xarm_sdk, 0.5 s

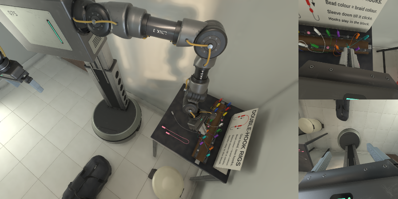R 313 -47 1188, 0 0 -100, 0 -100 0, 110. L 218 766 896, 26 55 -79, 90 -43 0, 7. Base. Camera 524 557 1689, -47 -15 -87, -25 97 -3
right.set_servo_cartesian([313.3, -47.3, 1188.2, -180.0, 0.0, 0.0])
right.set_gripper_position(850)
left.set_servo_cartesian([217.7, 765.8, 895.9, 179.6, -37.5, 64.9])
left.set_gripper_position(56)
base.move(0.0, 0.0, 0.0)

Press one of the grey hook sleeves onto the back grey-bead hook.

right.set_servo_cartesian([313.2, -47.2, 1188.0, -180.0, 0.0, -0.1])
left.set_servo_cartesian([239.7, 819.5, 882.9, 179.8, -55.7, 72.1])
left.set_gripper_position(37)
base.move(0.0, 0.1, 0.0)
